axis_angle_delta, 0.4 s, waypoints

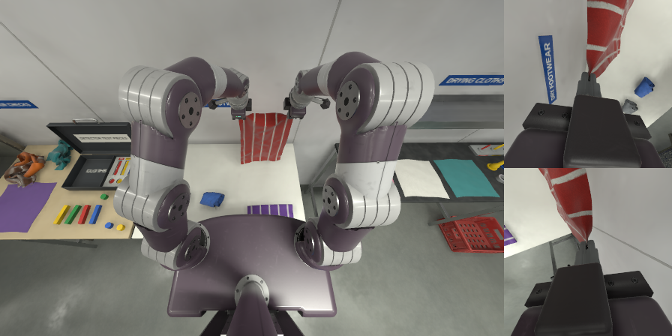R 544 -161 1283, 41 0 -91, 91 -1 41, 3. L 544 46 1281, 42 0 -91, -91 1 -42, 2. Base. Head 0 60. Camera 10 -1 1775, 50 0 -87, 0 -100 0

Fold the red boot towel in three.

right position: 0.0 0.0 0.0; gripper: 0.2
left position: -0.1 0.1 -0.1; gripper: 0.2
base: 0.0 0.0 0.0
